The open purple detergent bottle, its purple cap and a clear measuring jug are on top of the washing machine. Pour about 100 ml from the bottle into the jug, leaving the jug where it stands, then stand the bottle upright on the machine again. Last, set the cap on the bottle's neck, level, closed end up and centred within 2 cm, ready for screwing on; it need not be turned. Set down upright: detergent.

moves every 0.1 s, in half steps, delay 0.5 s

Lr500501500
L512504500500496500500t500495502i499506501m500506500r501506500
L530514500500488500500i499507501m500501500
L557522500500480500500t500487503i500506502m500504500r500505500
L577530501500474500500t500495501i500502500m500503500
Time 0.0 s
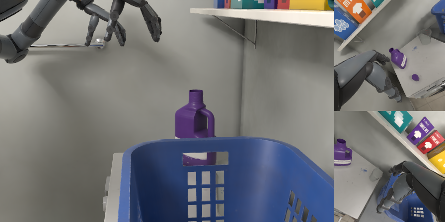C515 R482517496499600499600501507096t517487622i529606624m506607625r482607621e435494411 L451531593499600500400499492096t517513622i529394623m506393625r482393621e361538618

L589536501500470498500t500497500i500503500m500505500r500504500
L591536501500468498500i500502499m500505500e553456498
L592536505500466498500i500499498m500504500e576492489
L592536505500466498500r500501500
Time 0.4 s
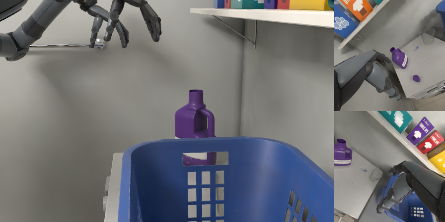C515 R482517496500600499600500507096t517487622i529606624m506607625r482607621e435494412 L457533593499600499401499484092t517507624i528400625m506396625r483399621e363533619

R500500500 L595538502501466496500
L595540500500466498500t500493501i500499500m500502500
L595538498500468498500t500499500i500501500m500501500
L595538498500468498500t500501500i500501500
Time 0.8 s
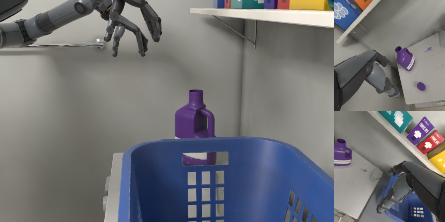C515 R482517496500600499600500507096t517487622i529606624m506607625r482607621e435494412 L476541594499600500408499462083t517503624i528405627m506402625r483403621e375524619

L593538499500468498500m500499500
L591538499500468498500
L587536499502468498500
L581532500502470498500
